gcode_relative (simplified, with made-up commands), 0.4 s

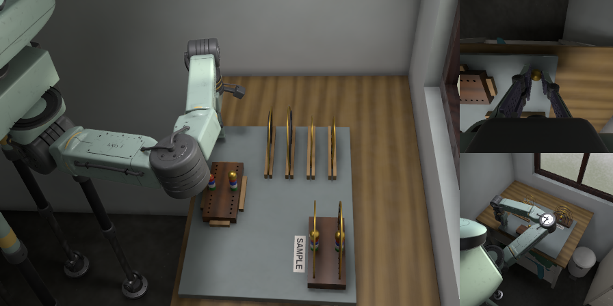R 452 330 52, 0 0 -100, -35 94 0, 18. Base. Camera 1046 -574 1126, -36 57 -74, 90 43 -10

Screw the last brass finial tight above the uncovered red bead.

G91 G1 X14.9 Y-38.2 Z57.7 A0.2 B-0.1 C21.4 S10.6
